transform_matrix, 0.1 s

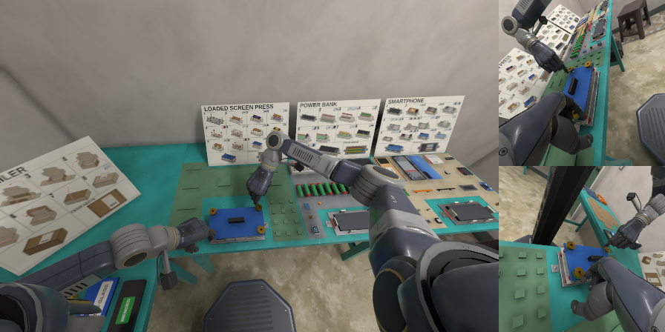R 444 -79 80, 0 1 -100, -76 64 1, 23, tips 15 21 124, 14 75 125, 7 44 74, -10 40 66, -21 39 59. L 288 134 80, 0 -1 -100, -57 82 -1, 22, tips 15 -21 125, 16 -73 126, 6 -43 74, -10 -40 66, -21 -39 60. Base. Camera 111 -5 667, 65 -6 -76, -8 -100 0
right matrix: -0.645 -0.764 -0.001 0.444 -0.764 0.645 0.009 -0.079 -0.006 0.007 -1.000 0.080; gripper: 0.023; thumb: 0.015 0.021 0.124; index: 0.014 0.075 0.125; middle: 0.007 0.044 0.074; ring: -0.010 0.040 0.066; little: -0.021 0.039 0.059
left matrix: -0.821 -0.571 0.000 0.288 -0.571 0.821 -0.007 0.134 0.004 -0.006 -1.000 0.080; gripper: 0.022; thumb: 0.015 -0.021 0.125; index: 0.016 -0.073 0.126; middle: 0.006 -0.043 0.074; ring: -0.010 -0.040 0.066; little: -0.021 -0.039 0.060
base: 0.000 0.000 0.000

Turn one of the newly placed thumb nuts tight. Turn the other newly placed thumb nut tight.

right matrix: -0.640 -0.769 -0.002 0.438 -0.769 0.640 0.004 -0.093 -0.002 0.004 -1.000 0.080; gripper: 0.019; index: 0.016 0.066 0.124; little: -0.021 0.040 0.059
left matrix: -0.818 -0.576 0.000 0.297 -0.576 0.818 -0.001 0.145 0.001 -0.001 -1.000 0.080; gripper: 0.019; thumb: 0.015 -0.022 0.125; index: 0.015 -0.068 0.125; middle: 0.006 -0.044 0.073
